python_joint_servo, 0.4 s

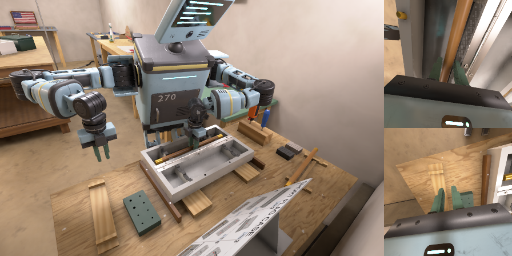R joints 127 82 -105 127 -87 90 -147, 363 -382 158, 1 0 -100, -20 98 0, 17. L joints 109 14 -101 119 83 -80 27, 326 7 71, 0 0 -100, 98 20 0, 28. Torso joints 459. Base. Camera 969 -333 643, -75 38 -54, 41 91 6
right.servo_j([2.218, 1.424, -1.824, 2.211, -1.520, 1.571, -2.558])
right.gripper.move(0.017)
left.servo_j([1.898, 0.251, -1.768, 2.074, 1.450, -1.404, 0.470])
left.gripper.move(0.028)
torso.move(0.459)
base.move(0.000, 0.000, 0.000)

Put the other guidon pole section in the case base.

right.servo_j([2.223, 1.424, -1.820, 2.213, -1.516, 1.576, -2.556])
left.servo_j([1.998, 0.338, -1.694, 2.113, 1.583, -1.448, 0.414])
left.gripper.move(0.031)
torso.move(0.457)
